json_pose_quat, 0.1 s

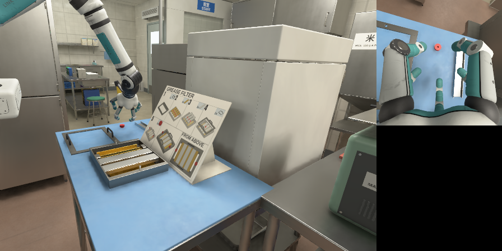R 578 193 114, 8 66 -74, 78 -51 -37, 90, tips 0 -53 147, 50 -16 147, 31 43 147, -31 43 147, -50 -17 147. Base. Camera 221 -859 408, 56 77 -32, 82 -58 4
{"arm": {"position": [0.578, 0.193, 0.114], "rotation": [0.305, -0.847, -0.393, -0.189], "gripper": 0.090, "thumb": [0.000, -0.053, 0.147], "index": [0.050, -0.016, 0.147], "middle": [0.031, 0.043, 0.147], "ring": [-0.031, 0.043, 0.147], "little": [-0.050, -0.017, 0.147]}, "base": [0.000, 0.000, 0.000]}

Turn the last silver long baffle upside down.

{"arm": {"position": [0.619, 0.243, 0.110], "rotation": [0.303, -0.805, -0.473, -0.189], "little": [-0.050, -0.016, 0.147]}}
